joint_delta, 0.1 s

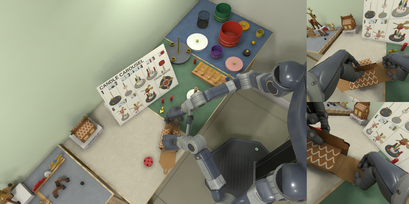R joints 53 35 -86 91 27 -52 43, 524 -98 -3, 1 35 -94, 100 0 1, 3, tips 17 34 106, 18 60 108, 6 44 74, -10 40 66, -22 39 59. L joints 24 38 -66 98 14 -77 65, 525 14 92, 5 -34 -94, -99 -16 0, 5, tips 15 -32 125, 15 -60 126, 6 -44 74, -10 -40 66, -21 -39 59. Torso joints 496. Base. Camera 469 409 1363, 13 -41 -90, -98 -18 -5

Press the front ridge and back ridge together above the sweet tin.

R498499500493501500500503t500499501i499504502m500500500r500500500l500500500 L505496498500499503496499t500500500i500500499m500500500r500500500l500500500 B500500500
